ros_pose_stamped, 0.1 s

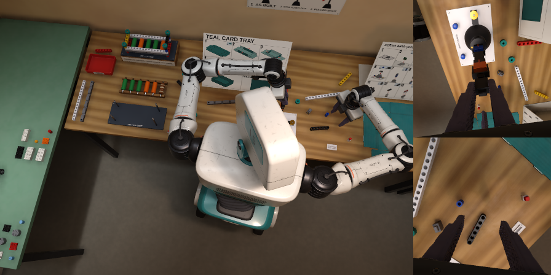R 469 -360 119, 0 0 -100, -78 -62 0, 64. L 416 -85 282, 6 -34 -94, 99 15 1, 23. Base. Camera -209 29 1524, 28 12 -95, 28 -96 -4
right_pose: {position: {x: 0.4694, y: -0.3601, z: 0.1192}, orientation: {x: 0.901, y: -0.434, z: 0.000, w: 0.002}}
right_gripper: {position: 0.0637}
left_pose: {position: {x: 0.4163, y: -0.0851, z: 0.2825}, orientation: {x: 0.642, y: 0.746, z: -0.112, w: 0.137}}
left_gripper: {position: 0.0227}
base: {forward: 0.0000, left: 0.0000, turn_left: 0.000}

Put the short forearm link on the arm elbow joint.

right_pose: {position: {x: 0.4695, y: -0.3600, z: 0.1190}, orientation: {x: 0.901, y: -0.434, z: 0.000, w: 0.002}}
left_pose: {position: {x: 0.4161, y: -0.0834, z: 0.2824}, orientation: {x: 0.643, y: 0.742, z: -0.120, w: 0.145}}
left_gripper: {position: 0.0117}
base: {forward: -0.0001, left: 0.0000, turn_left: 0.000}
